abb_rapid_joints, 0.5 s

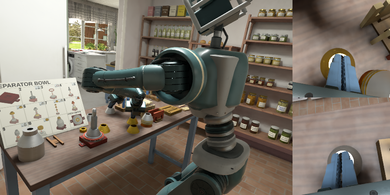R joints 72 10 -92 59 -133 55 58, 663 -39 42, 58 6 -81, 10 -99 0, 5. L joints 79 20 -108 105 -140 53 66, 455 -42 43, 44 -36 -82, -64 -77 0, 3. Torso joints 350. Base. Camera -257 727 470, 61 -74 -28, -75 -65 10
T_ROB_R: MoveAbsJ [72.4,10.2,-91.6,59.5,-133.1,54.7,57.7], vmax, fine, tool0;
T_ROB_R: g_MoveTo 5.0;
T_ROB_L: MoveAbsJ [78.9,19.9,-108.4,105.0,-140.3,52.8,66.1], vmax, fine, tool0;
T_ROB_L: g_MoveTo 3.2;
Set_torso [350.0];
Set_base [0.0,0.0,0.0];

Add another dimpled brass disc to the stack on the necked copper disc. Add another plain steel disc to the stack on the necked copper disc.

T_ROB_R: MoveAbsJ [74.4,11.5,-90.8,62.4,-131.9,57.3,57.6], vmax, fine, tool0;
T_ROB_R: g_MoveTo 11.0;
T_ROB_L: MoveAbsJ [80.6,20.4,-107.4,106.6,-138.2,53.9,65.5], vmax, fine, tool0;
T_ROB_L: g_MoveTo 11.0;
Set_base [0.1,0.0,0.0];
